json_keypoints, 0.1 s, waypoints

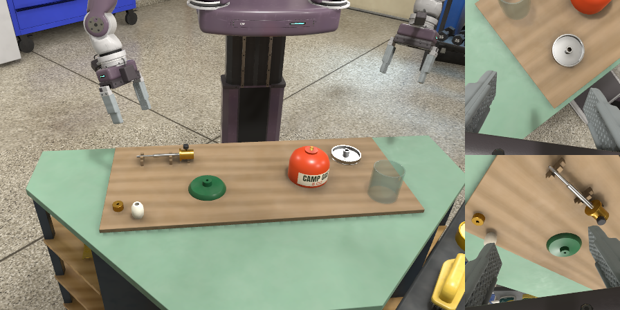R 395 -411 186, 27 25 -93, -79 61 -6, 94. L 372 314 264, 30 -30 -91, -73 -68 -1, 94. Base. Camera 1385 -281 711, -82 11 -56, 12 99 3
{"right": {"points": [362.4, -441.7, 297.8, 439.9, -446.3, 190.0, 350.3, -376.2, 182.8]}, "left": {"points": [336.0, 349.7, 372.4, 330.3, 274.5, 263.0, 413.4, 352.6, 264.4]}, "base": [0.0, 0.0, 0.000]}

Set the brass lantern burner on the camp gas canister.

{"right": {"points": [371.8, -414.6, 272.0, 438.7, -382.8, 161.7, 327.0, -360.1, 159.4]}, "left": {"points": [335.6, 349.9, 372.3, 330.0, 274.5, 263.1, 413.0, 352.6, 264.4]}, "base": [0.7, -0.5, -0.001]}
